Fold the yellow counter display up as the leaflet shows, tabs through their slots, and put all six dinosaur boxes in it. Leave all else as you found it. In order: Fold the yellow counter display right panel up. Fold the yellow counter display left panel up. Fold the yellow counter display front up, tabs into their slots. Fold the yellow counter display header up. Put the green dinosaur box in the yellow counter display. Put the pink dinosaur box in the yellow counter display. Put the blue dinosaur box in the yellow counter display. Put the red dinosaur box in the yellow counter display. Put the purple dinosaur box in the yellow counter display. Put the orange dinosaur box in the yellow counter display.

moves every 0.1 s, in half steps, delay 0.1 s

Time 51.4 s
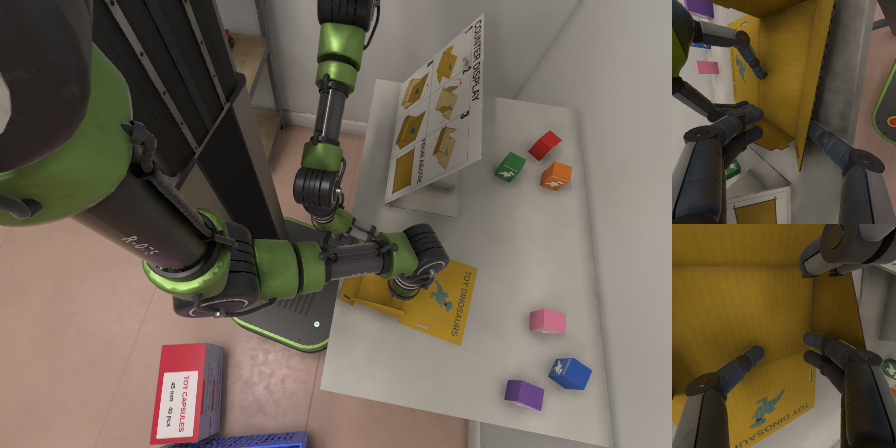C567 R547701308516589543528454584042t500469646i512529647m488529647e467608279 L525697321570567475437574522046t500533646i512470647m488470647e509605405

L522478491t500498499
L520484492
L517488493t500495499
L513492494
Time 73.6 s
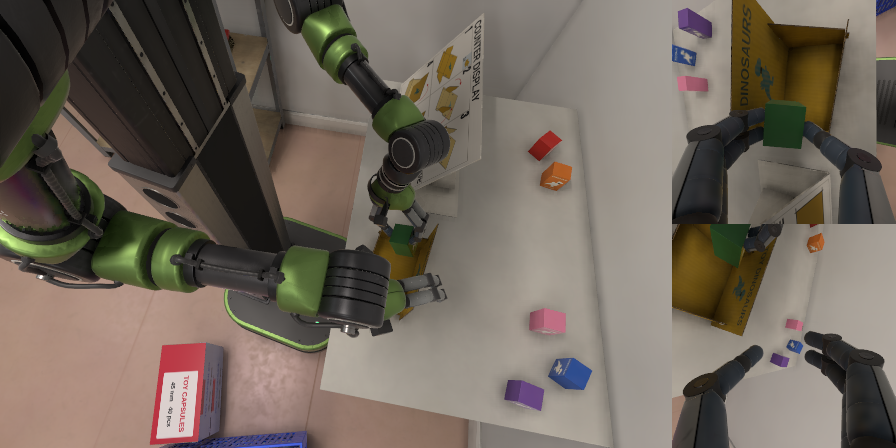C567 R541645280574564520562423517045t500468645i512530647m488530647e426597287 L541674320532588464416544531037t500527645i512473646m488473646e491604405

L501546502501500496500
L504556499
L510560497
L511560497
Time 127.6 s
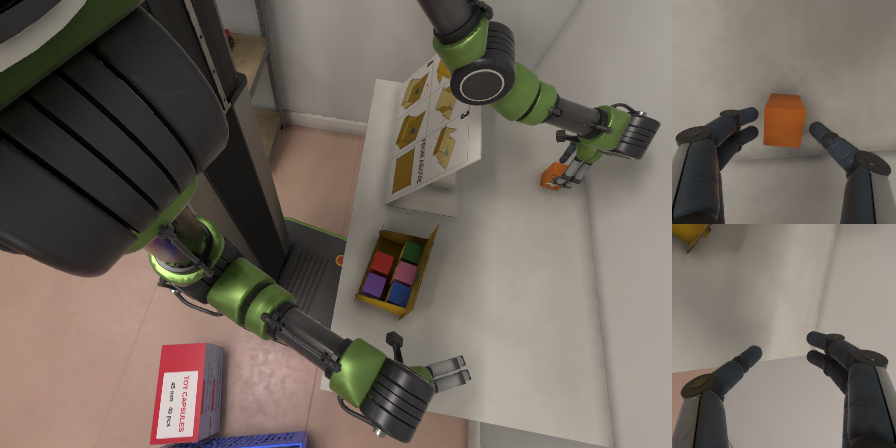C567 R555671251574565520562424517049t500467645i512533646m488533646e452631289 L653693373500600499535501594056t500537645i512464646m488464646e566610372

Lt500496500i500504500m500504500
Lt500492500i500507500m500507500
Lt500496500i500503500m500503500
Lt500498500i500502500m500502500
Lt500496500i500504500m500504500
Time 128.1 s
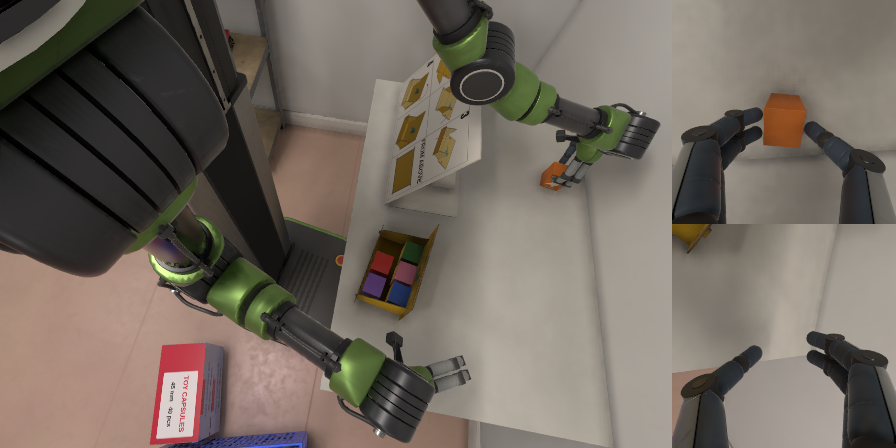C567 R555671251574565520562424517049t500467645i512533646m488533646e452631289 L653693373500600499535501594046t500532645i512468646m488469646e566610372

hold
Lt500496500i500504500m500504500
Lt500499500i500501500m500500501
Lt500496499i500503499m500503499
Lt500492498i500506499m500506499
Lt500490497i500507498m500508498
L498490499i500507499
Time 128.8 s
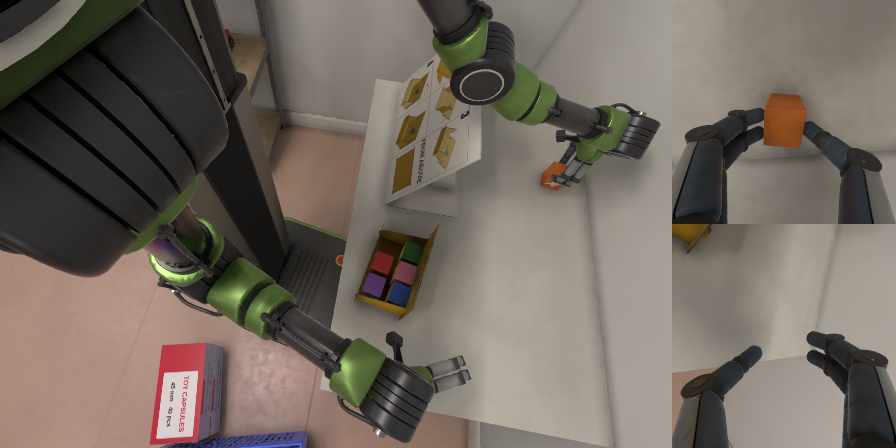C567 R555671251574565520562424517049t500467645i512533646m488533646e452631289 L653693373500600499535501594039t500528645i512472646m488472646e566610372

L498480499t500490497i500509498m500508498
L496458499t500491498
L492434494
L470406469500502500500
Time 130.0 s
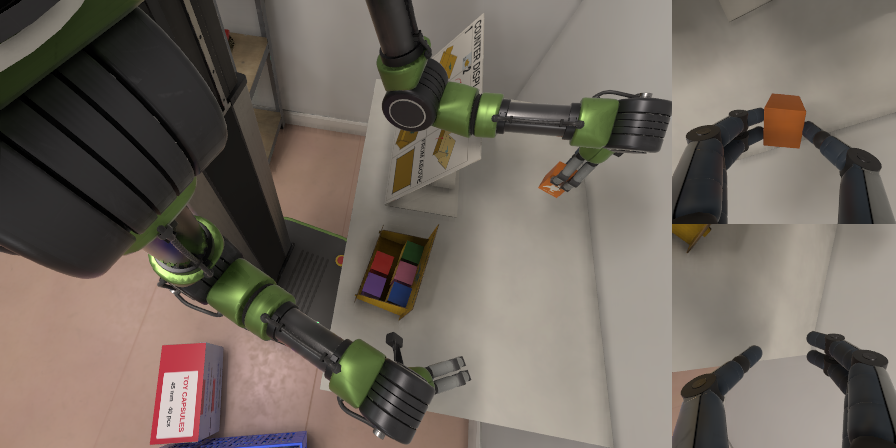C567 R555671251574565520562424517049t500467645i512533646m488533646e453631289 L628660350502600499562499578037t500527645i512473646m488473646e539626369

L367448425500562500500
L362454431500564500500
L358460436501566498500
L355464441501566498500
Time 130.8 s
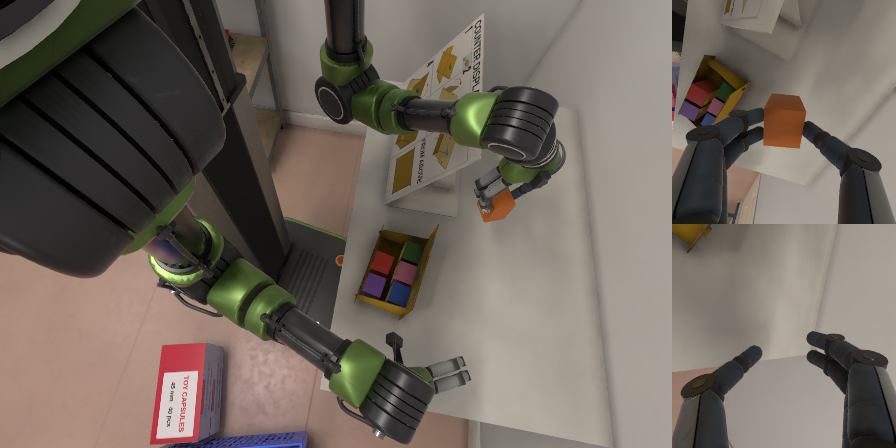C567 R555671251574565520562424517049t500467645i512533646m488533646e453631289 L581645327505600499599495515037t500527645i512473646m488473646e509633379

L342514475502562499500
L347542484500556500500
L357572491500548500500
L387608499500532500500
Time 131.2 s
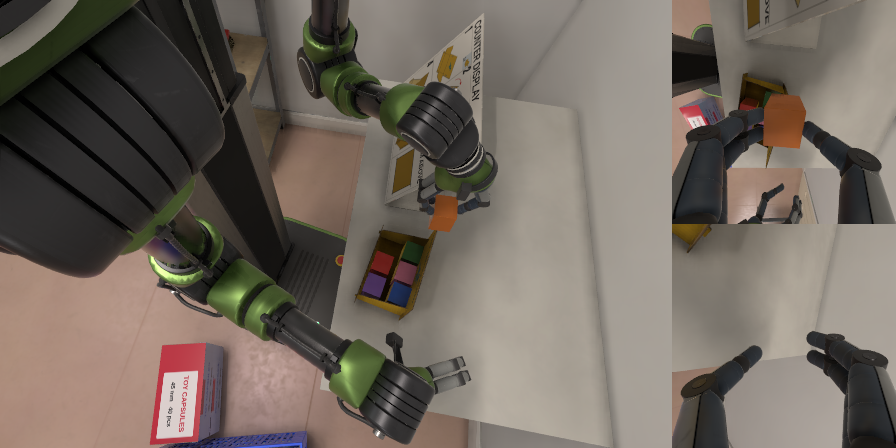C567 R555671251574564520562424517049t500467645i512533646m488533646e453631289 L554647322506600498597493478037t500527645i512473646m488473646e499632395

L421632501
L457624503
L480598502499502502500
L492558502
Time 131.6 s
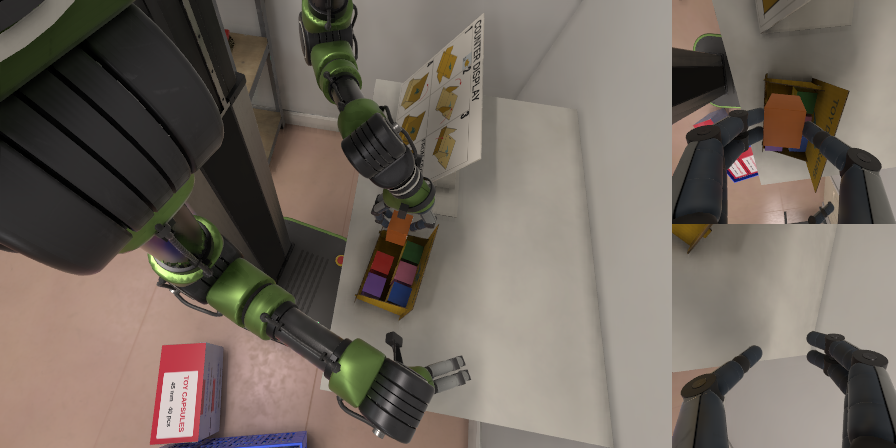C567 R555671251574565520562424517049t500467645i512533646m488533646e453631289 L539666321507600498593493465037t500527645i512473646m488473646e499629411

hold
hold
hold
hold
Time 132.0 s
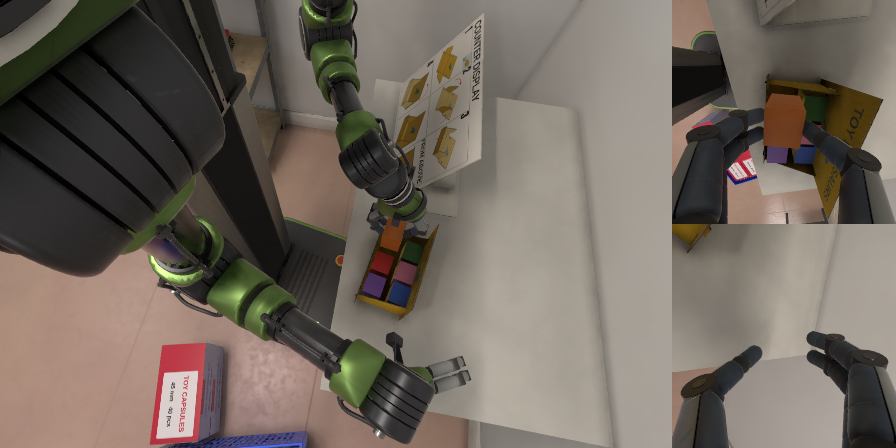C567 R555671251574565520562424517049t500467645i512533646m488533646e453631289 L538674322506600498593494465037t500527645i512473646m488473646e498628413

L500512500501500502500
L500528500
L500546500501500502500
L499556502
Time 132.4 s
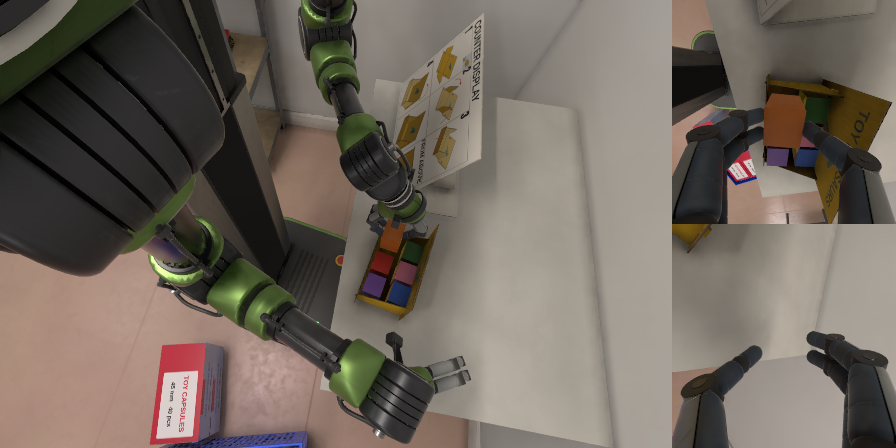C567 R555671251574565520562424517049t500467645i512533646m488533646e453631289 L538677322505600498593495465037t500527645i512473646m488473646e498628412

L495562504
L493562504
L493554504
L495542504
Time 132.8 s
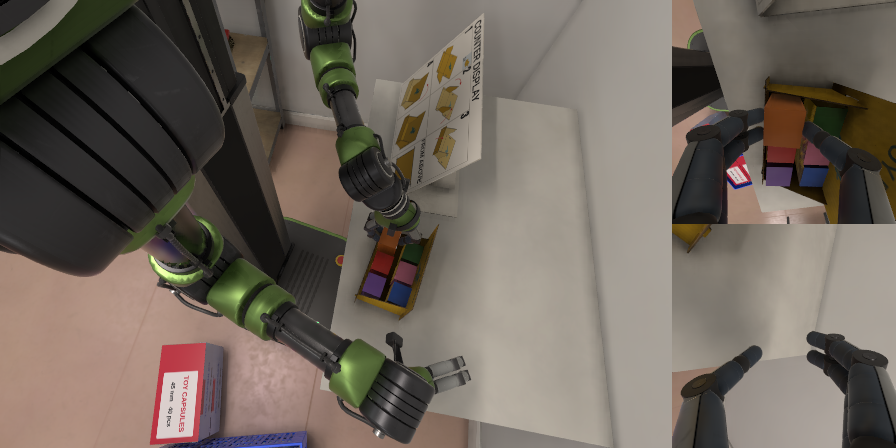C567 R555671251574565520562424517049t500467645i512533646m488533646e453631289 L537687322505600498593495465037t500527645i512473646m488473646e498628413

L496528501
L496518501
L498510499
L498504501
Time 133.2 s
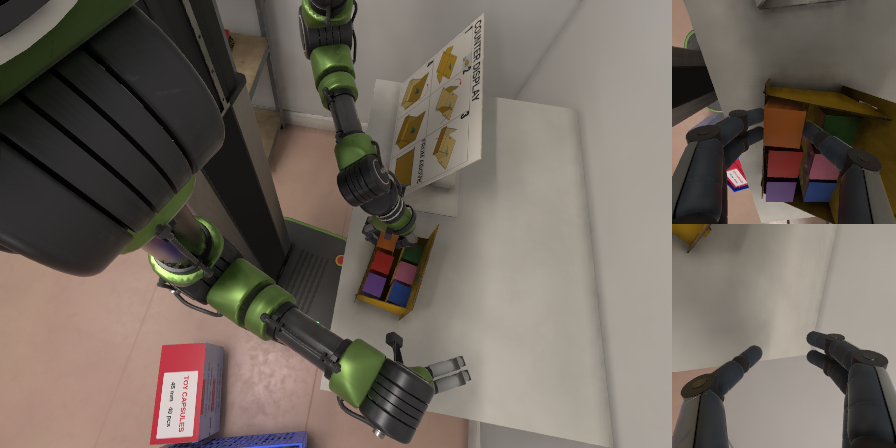C567 R555671251574565520562424517049t500467645i512533646m488533646e453631289 L537692322505600498593495465037t500527645i512473646m488473646e499628413

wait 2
Lt500495499i500504499m500504499
Lt500499500i500501500m500501500
Lt500502500i500498500m500498500
Lt500503500i500497500m500497500
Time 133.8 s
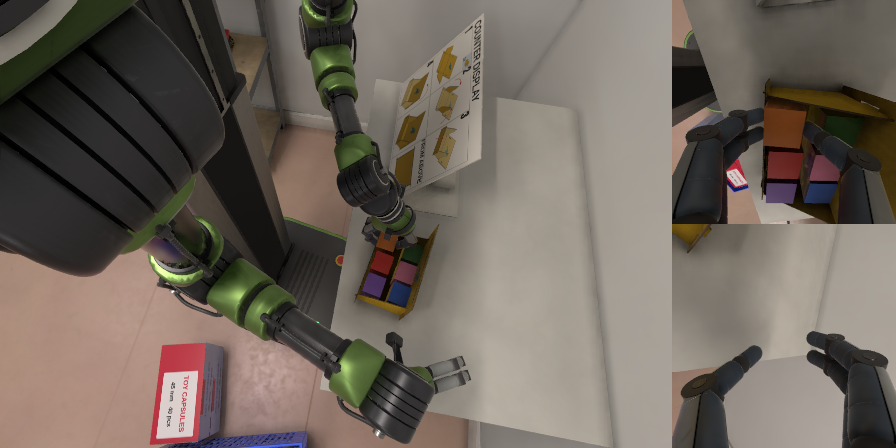C567 R555671251574565520562424517049t500467645i512533646m488533646e453631289 L537692322505600498593495465039t500528645i512472646m488472646e499628413

Lt500503500i500496500m500496500
hold
Lt500502500
Lt500502500
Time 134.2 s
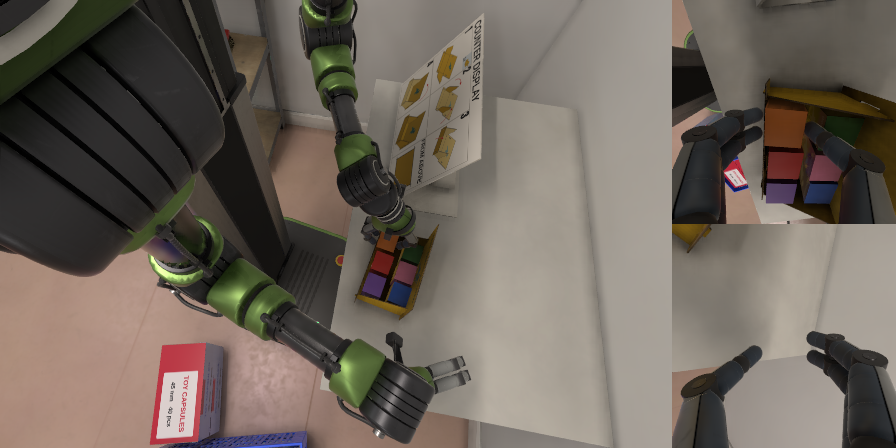C567 R555671251574565520562424517049t500467645i512533646m488533646e453631289 L537693322505600498593495465046t500531645i512468646m488468646e499628413

L498496501
L496488501
L494472502t500501500
L493454504
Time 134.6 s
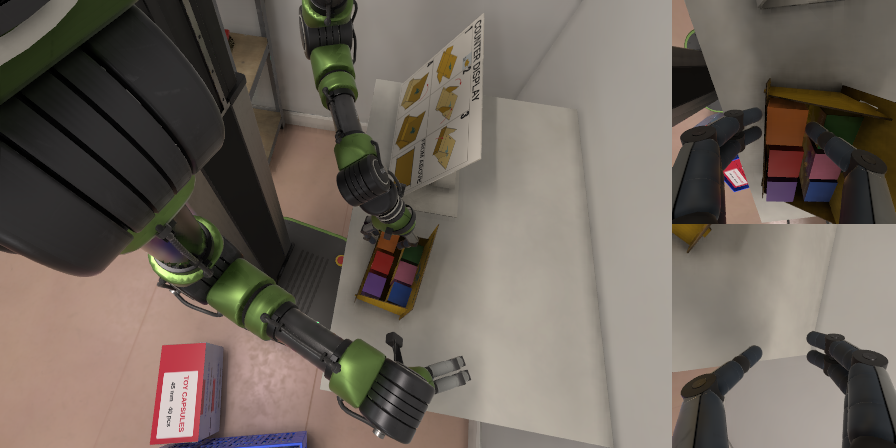C567 R555671251574565520562424517049t500467645i512533646m488533646e453631289 L537691322505600498593495465047t500532645i512468646m488468646e499628413

L493438504493500496500
L493428506476502489500
L495406506456502480500t500501501
L496372507441502472500
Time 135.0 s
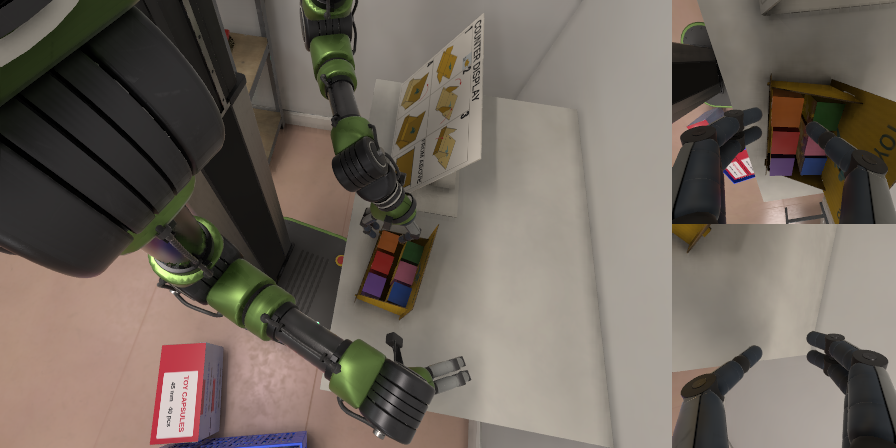C567 R555671250574564520562424517049t500467645i512533646m488533646e453631289 L536679323510599486593486465048t500533645i512468646m488468646e499625421

L496346507431502466500
L494340508427504466500
L495370506429504467500
L497416503434504470500
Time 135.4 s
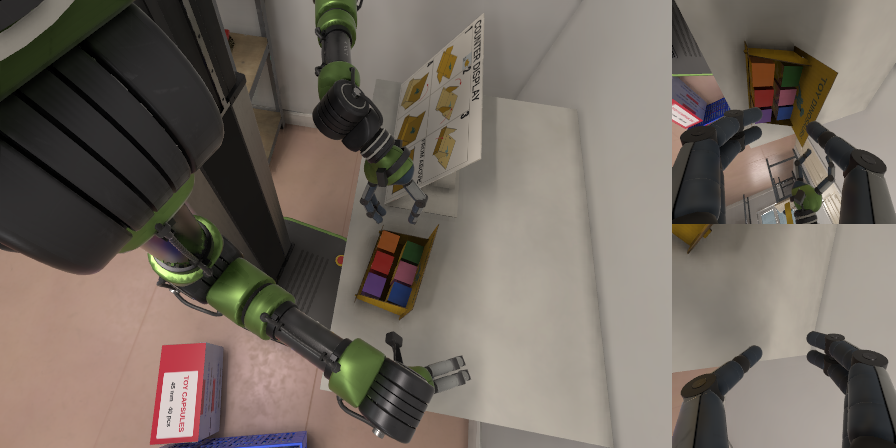C567 R555671251574564520562424517049t500467645i512533646m488533646e453631289 L536656323526585453587459474049t500534646i512468646m488468646e503616437

L498458501449504478500
L498482499469504486500
hold
hold
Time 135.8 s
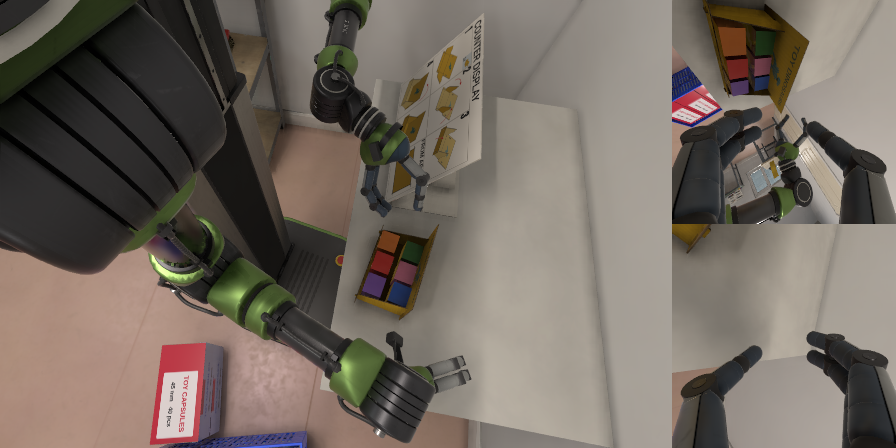C567 R555671251574565520562424517049t500467645i512533646m488533646e453631289 L536647323534565432581443486049t500534646i512468646m488468646e515607447

hold
hold
hold
hold
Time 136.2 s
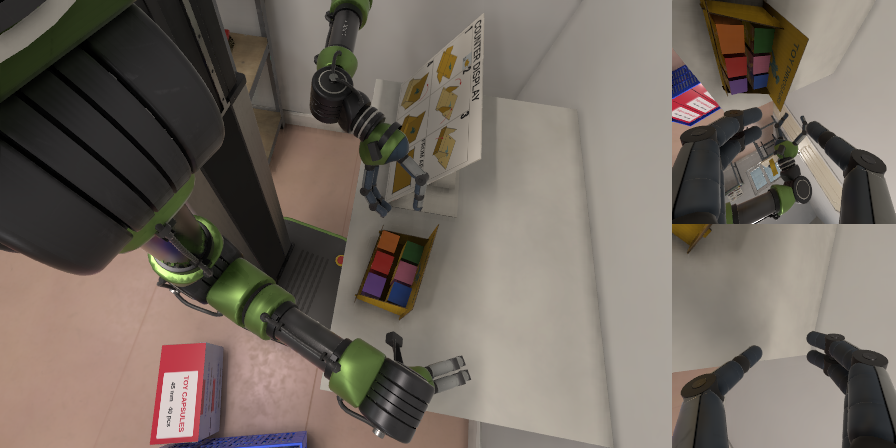C567 R555671251574565520562424517049t500467645i512533646m488533646e453631289 L536647323534565432581443486049t500534646i512468646m488468646e516607447

hold
hold
hold
hold
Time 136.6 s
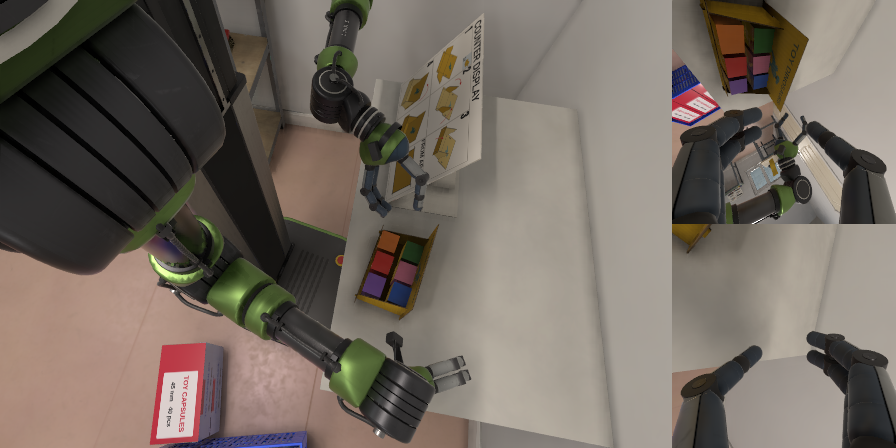C567 R555671251574565520562424517049t500467645i512533646m488533646e453631289 L536647323534565432581443486049t500534646i512468646m488468646e516607447

hold
hold
hold
hold
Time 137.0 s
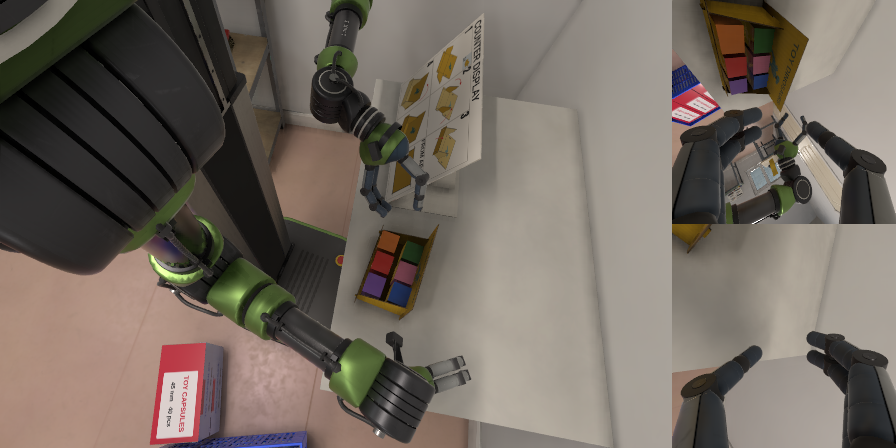C567 R555671251574565520562424517049t500467645i512533646m488533646e453631289 L536647323534565432581443486049t500534646i512468646m488468646e516607447

done
